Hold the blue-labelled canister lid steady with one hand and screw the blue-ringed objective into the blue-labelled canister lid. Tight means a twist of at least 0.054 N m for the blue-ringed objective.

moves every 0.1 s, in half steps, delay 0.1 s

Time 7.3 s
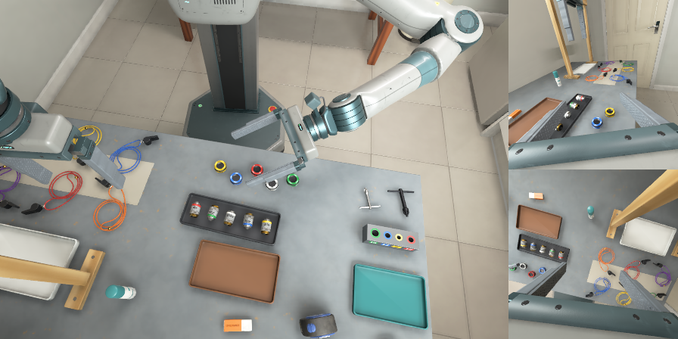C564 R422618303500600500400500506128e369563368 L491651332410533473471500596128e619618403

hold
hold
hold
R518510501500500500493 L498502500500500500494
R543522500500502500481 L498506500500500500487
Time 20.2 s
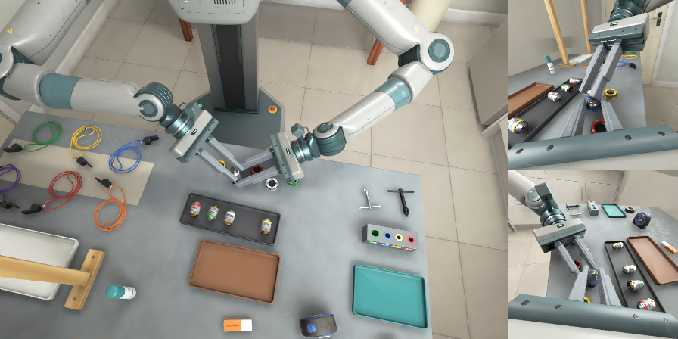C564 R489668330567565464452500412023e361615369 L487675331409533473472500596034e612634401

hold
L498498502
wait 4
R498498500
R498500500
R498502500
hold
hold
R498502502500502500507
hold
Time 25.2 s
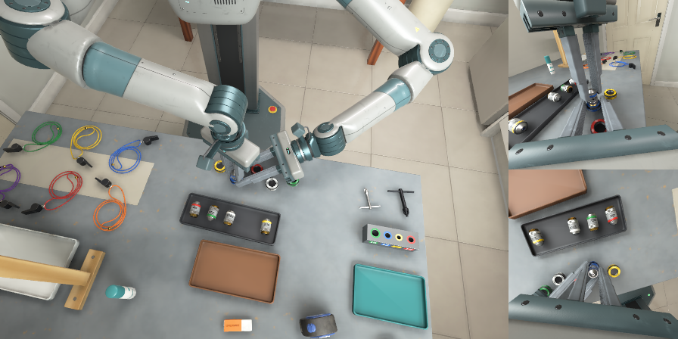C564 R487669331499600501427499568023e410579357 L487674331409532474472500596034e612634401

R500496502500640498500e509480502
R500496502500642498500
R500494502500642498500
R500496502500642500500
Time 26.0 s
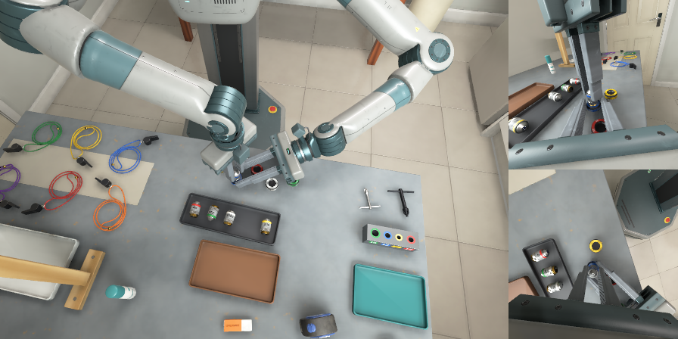C564 R487669331500600501572499569023e412571358 L487675330409533473472500596034e612634401

R498494500500642500500
R498494500500642500500
R498496500500642498500
R498496500498642500500
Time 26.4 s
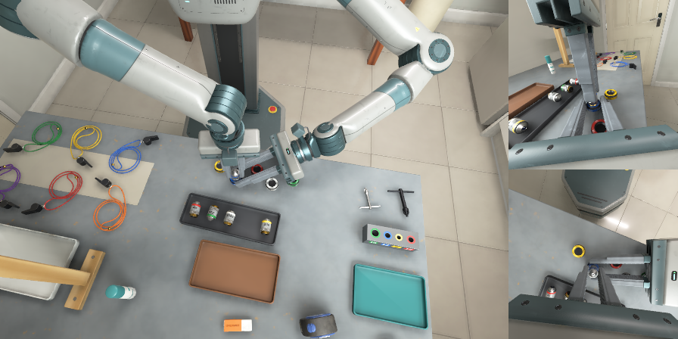C564 R487669331500600501600500494023e415566359 L487674330409532473472500596034e612634401

R498496500498640500500
R498496500500640500500e536462516
R498496500500640500500
R498494500500634500500
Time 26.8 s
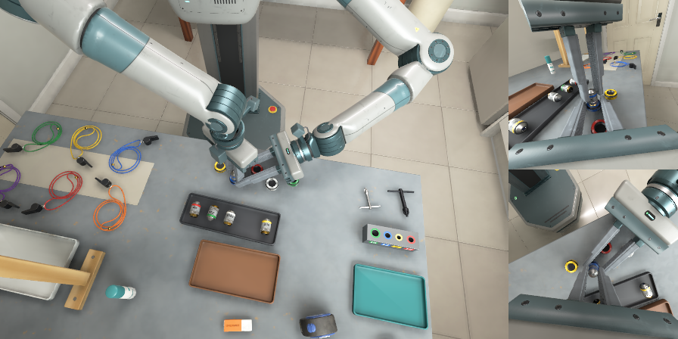C564 R487669331500600500564500423023e419560361 L486675331409532473472500596034e612634401

R496494501498596500500
R496494501498552500500
R496496501
hold
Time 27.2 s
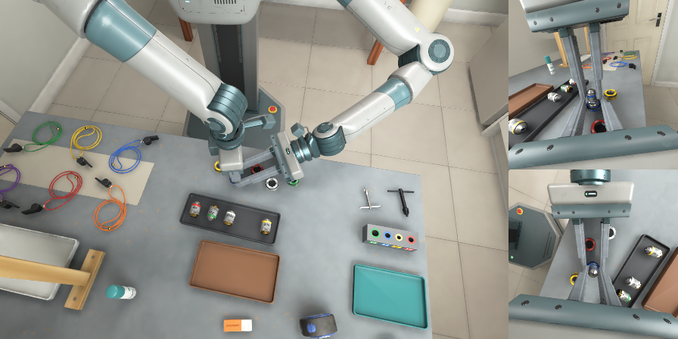C564 R487669331501600500509499400023e423554364 L486674331409532473472500596034e612634401

hold
hold
R498496502498456502506
R498496502498412500500
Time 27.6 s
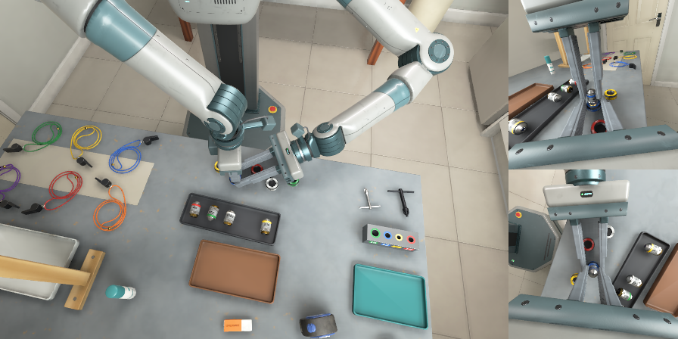C564 R487669331500600500508500400024e423554364 L486675331409532473472500596034e612634401

R498496502500378500500
R498498502500366500500
R498498502500362500500
R498500502500362500500
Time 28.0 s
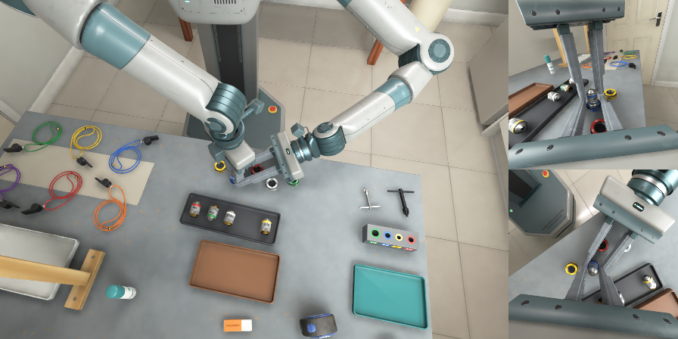C564 R487669331501600500568499427029e419559362 L487675331409533474472500596034e612634401

R498498502500362500500
R498498502500362500500
R498498502500362500500
R498498502500362500500
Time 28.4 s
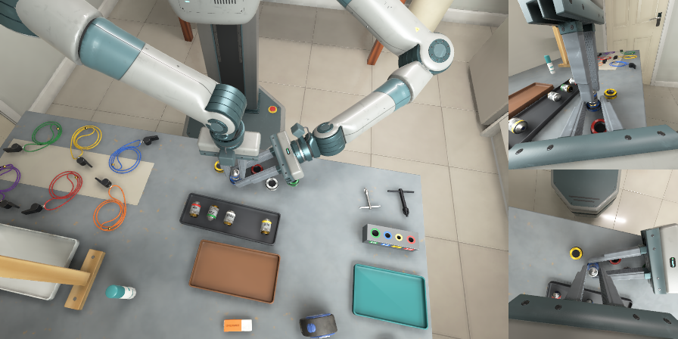C564 R487669331500600500600500498029e415565359 L487675331409533474472500596034e612634401

R498500502500362498500e488532492
R498498502500364498500
R496498503500364498500
R498498502500362500500
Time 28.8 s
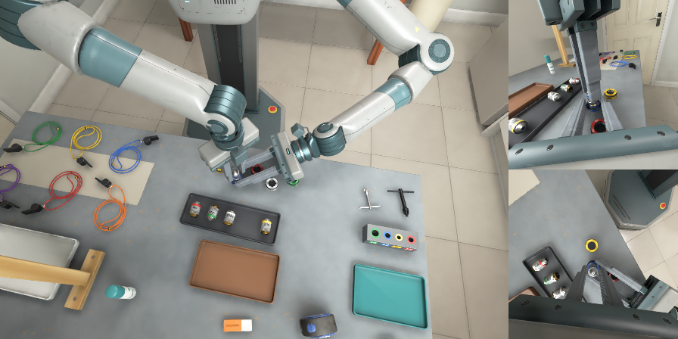C564 R487669331500600501571499570029e412571358 L487675331409533474472500596034e612634401

R498498500498362500500
R498498502500362500500
R498498502500362500500
R498498502500362500500e497522496
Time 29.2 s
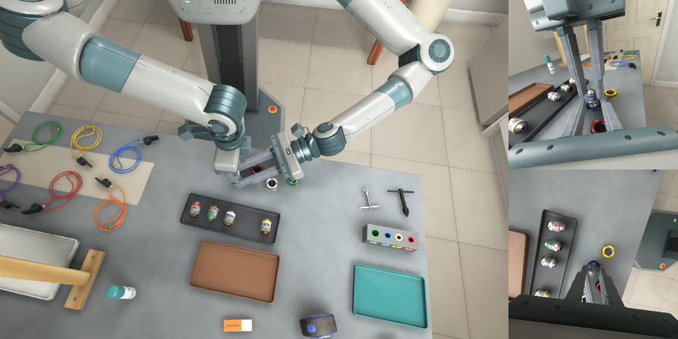C564 R487669331500600501499499600029e410575357 L487675331409533474472500596034e612634401

R498498502500362500500
R498498502500362500500
R498498502500362500500
R498498502500362500500
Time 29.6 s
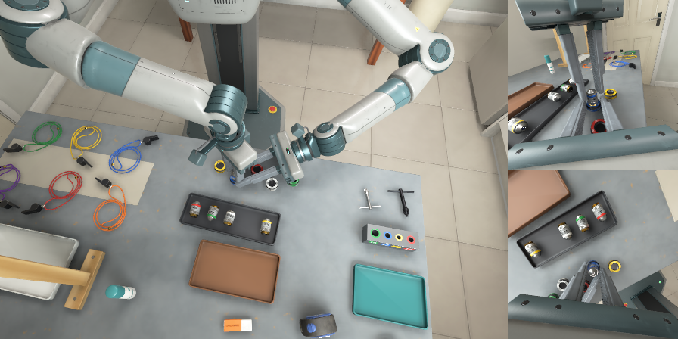C564 R487669331499600501428499569029e409578356 L487675331409533474472500596034e612634401

R496498501500362500500e498516498
R496498501500362500500
R498498502500362500500
R498498502500362500500
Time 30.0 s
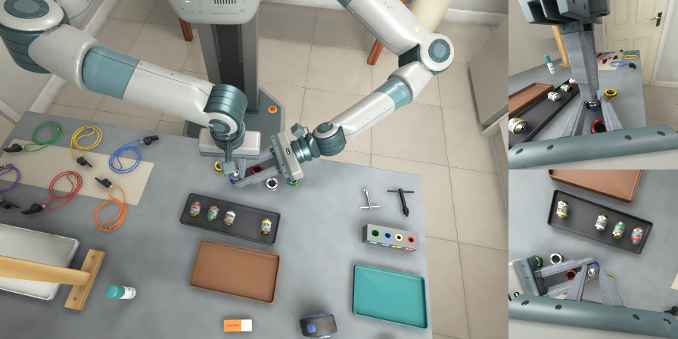C564 R487669331499600500400499497029e408581356 L487675331409533473472500596034e612634401

R498498502500362500500
R498498502500370500500
R500498502500406500500
R498500502498456500492e504502499
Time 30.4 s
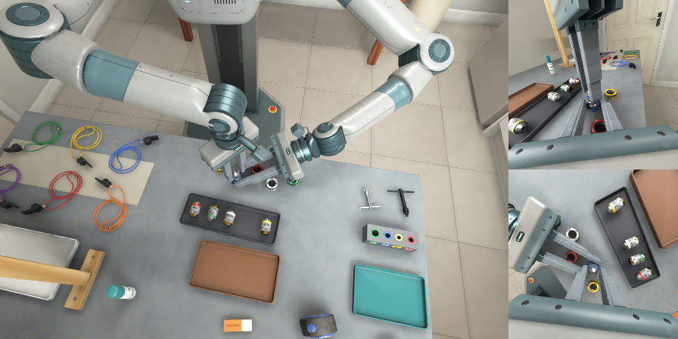C564 R487669331499600500431500428029e408584356 L487675331409533474472500596034e612634401

R498498500498528500500
R498498502500586500500
R498498502500622500500
R498498502500636500497e509486502
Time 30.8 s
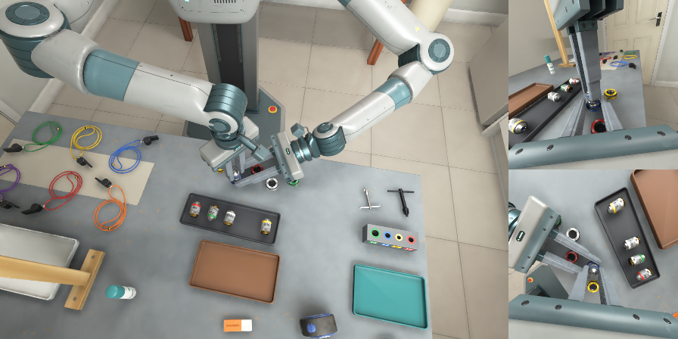C564 R487669331499600500420499440023e408584356 L487675331409533473472500596034e612634401

R498498502500640500500
R498498502500642500500
R498498502500642500500
R498498502498642500500
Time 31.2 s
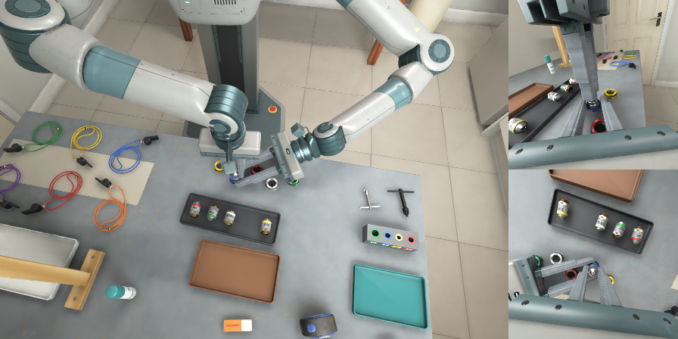C564 R487669331499600501401499516023e409581356 L487675331409533473472500596034e612634401

R498498502498642500500
R498498502498642500500e507480503
R498498502500642498500
R498498502500642498500
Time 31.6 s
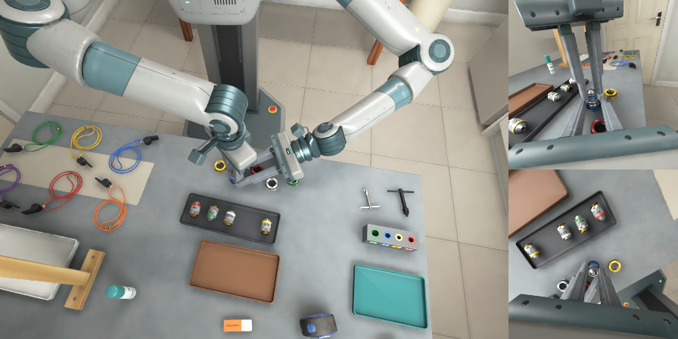C564 R487669331499600501445499583023e410579357 L487675331409533474472500596034e612634401

R498498502500642498500
R498498502500642500500
R498498502500642500500e513478504
R498498502500642500500
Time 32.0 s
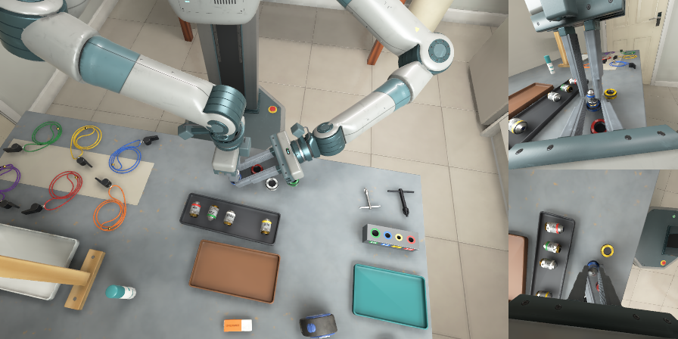C564 R487669331500600501524499597023e410575357 L487675331409533474472500596034e612634401

R498498502498642500500
R498498502498642500500
R498498502500642500500
R498498500500642500500e520468508
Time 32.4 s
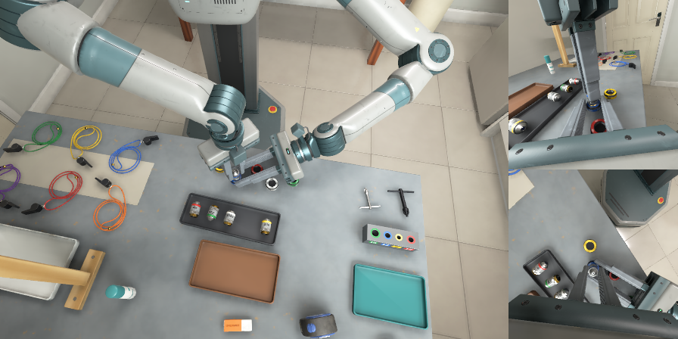C564 R487669331501600500587499549023e412571358 L487675331409533474472500596034e612634401

R498498500500642500500
R498498500500642500500
R498498502500642500500
R498498502500644500500
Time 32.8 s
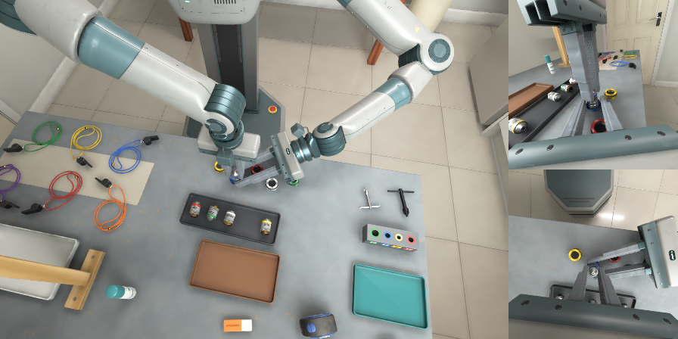C564 R487669331501600500595499469023e415565359 L487675331409533473472500596034e612634401

R498498502500642500500
R498498502500642500500
R498498502500642500500
R498498500500634500500
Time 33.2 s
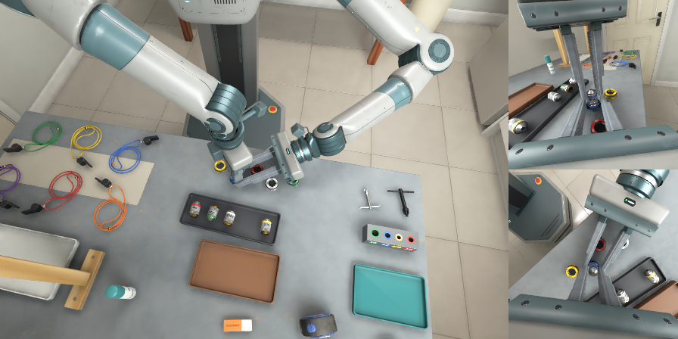C564 R487669331501600500542499409023e419559362 L487675331409533474472500596034e612634401

R498498500500596502500
R498498500500552502500
hold
R498498500498506500500
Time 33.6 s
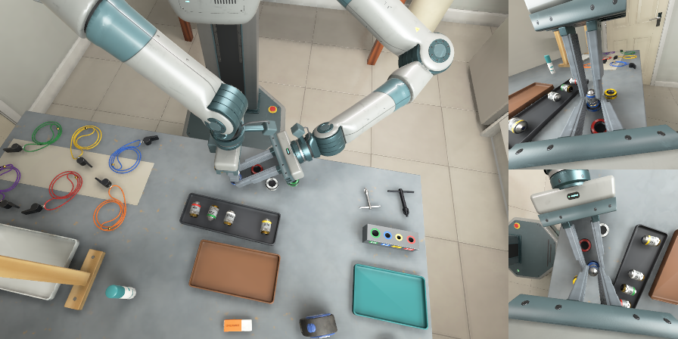C564 R487669331500600500491500400023e423554364 L487675331409533473472500596034e612634401

hold
R498498502
hold
hold
R498498502500454500506
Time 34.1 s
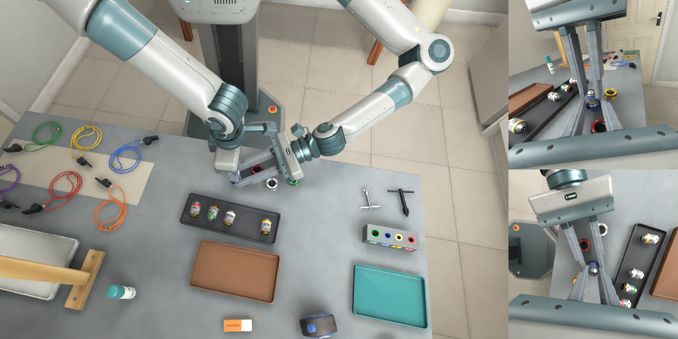C564 R487669331500600499490499401023e424554364 L487675331409533473472500596034e612634401

R498498502500408500500
R498498500500374500500
R498498500500362500500
R498498500500358500500
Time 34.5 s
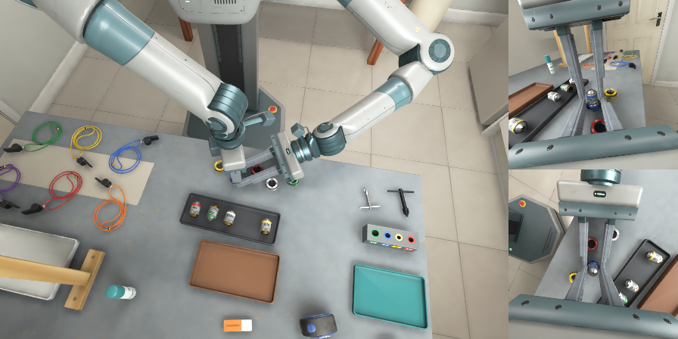C564 R487669331500600500530500404029e421557362 L487675331409533474472500596034e612634401

R498498502500358500500
R498498502500358498500
R498498502500358498500e480534490
R498498502500358498500
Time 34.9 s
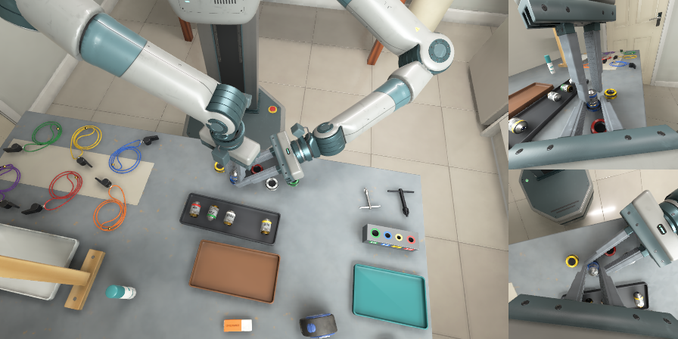C564 R487669331500600500590500456029e415564360 L487675331409533474472500596034e612634401

R498498502498358500500
R498498502498358500500
R499498504500358500500
R498498502500358500500
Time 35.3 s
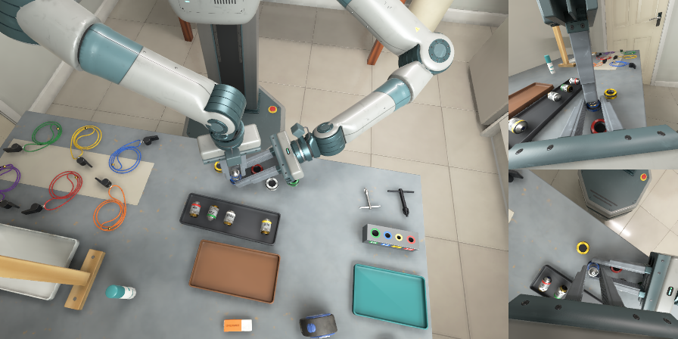C564 R487669331500600500593500537029e413569358 L487675331409533473472500596034e612634401

R498498502500358500500
R498498502500358500500
R498498502500358500500e495528495
R498498502500358500500
